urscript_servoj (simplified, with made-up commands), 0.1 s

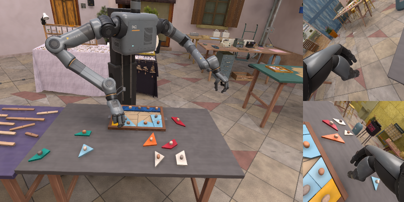R joints -27 71 -33 124 -10 -44 85, 357 -330 82, -1 0 -100, 98 -20 -1, 27, tips 16 25 124, 25 68 125, 6 68 124, -13 40 66. L joints -1 69 -25 105 29 -47 58, 532 440 151, 1 0 -100, -96 -28 -1, 27, tips 17 -25 123, 25 -68 125, 6 -69 125, -13 -40 67. Torso joints 708. Base. Camera 1042 -733 674, -64 60 -49, 66 75 6
right: servoj([-0.4785, 1.2389, -0.5777, 2.1609, -0.1816, -0.7624, 1.4912])
right: rq_move(184)
right: set_thumb([0.016, 0.025, 0.124])
right: set_index([0.025, 0.068, 0.125])
right: set_middle([0.006, 0.068, 0.124])
right: set_ring([-0.013, 0.040, 0.066])
left: servoj([-0.0244, 1.2034, -0.4356, 1.8383, 0.5008, -0.8183, 1.0095])
left: rq_move(184)
left: set_thumb([0.017, -0.025, 0.123])
left: set_index([0.025, -0.068, 0.125])
left: set_middle([0.006, -0.069, 0.125])
left: set_ring([-0.013, -0.040, 0.067])
set_torso([0.708])
set_base([0.000, 0.000, 0.0000])

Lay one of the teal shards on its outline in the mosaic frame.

right: servoj([-0.6405, 1.3524, -0.4275, 2.0742, -0.2157, -0.5299, 1.5606])
right: set_index([0.026, 0.068, 0.125])
right: set_middle([0.006, 0.068, 0.125])
left: servoj([-0.0246, 1.2043, -0.4349, 1.8393, 0.5014, -0.8190, 1.0096])
left: set_index([0.025, -0.069, 0.125])
left: set_ring([-0.013, -0.040, 0.066])
set_base([0.000, 0.000, -0.0002])
